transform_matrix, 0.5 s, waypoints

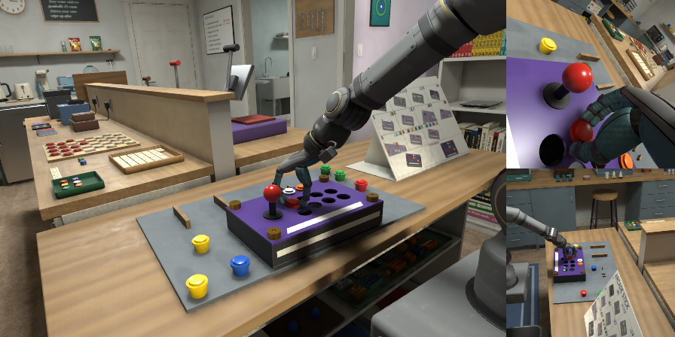R 436 123 79, 0 0 -100, 89 46 0, 33, tips 13 17 105, 20 62 106, 5 62 106. Base. Camera -61 498 358, 82 -47 -31, -51 -86 -6
matrix: -0.464 0.886 0.001 0.436 0.886 0.464 -0.002 0.123 -0.002 0.000 -1.000 0.079; gripper: 0.033; thumb: 0.013 0.017 0.105; index: 0.020 0.062 0.106; middle: 0.005 0.062 0.106
base: 0.000 0.000 0.000

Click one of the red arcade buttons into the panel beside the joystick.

matrix: -0.464 0.886 0.002 0.436 0.886 0.464 -0.001 0.123 -0.002 0.001 -1.000 0.078; gripper: 0.038; thumb: 0.013 0.014 0.105; index: 0.020 0.064 0.106; middle: 0.005 0.064 0.106
